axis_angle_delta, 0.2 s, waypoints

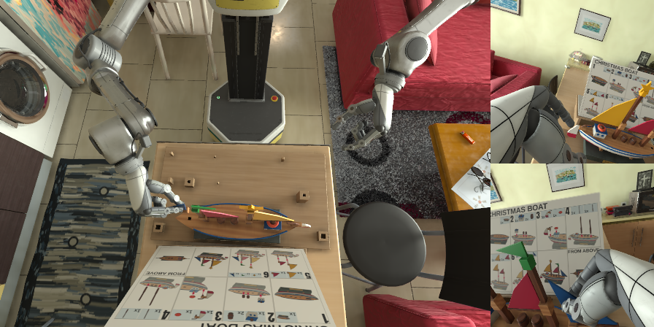R 823 -167 1104, 12 67 -73, 99 -15 2, 0, tips 17 42 134, 18 54 135, 7 48 68, -12 47 60. L 646 250 1184, 27 -72 -64, -94 -35 0, 28, tips 14 -20 134, 16 -81 136, 7 -47 80, -11 -44 71. Base. Camera 931 9 1767, -33 0 -94, -2 100 0

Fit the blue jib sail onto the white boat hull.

right position: 1.4 0.3 -0.8; rotation: -0.14 -0.58 -0.80 0.7; thumb: 0.5 3.8 -2.1; index: 0.8 -4.0 -2.6; middle: 0.0 0.0 0.0; ring: 0.0 0.0 0.0
left position: 0.0 0.0 0.0; gripper: 2.8; thumb: 0.0 0.0 0.0; index: 0.0 0.0 0.0; middle: 0.0 0.0 0.0; ring: 0.0 0.0 0.0
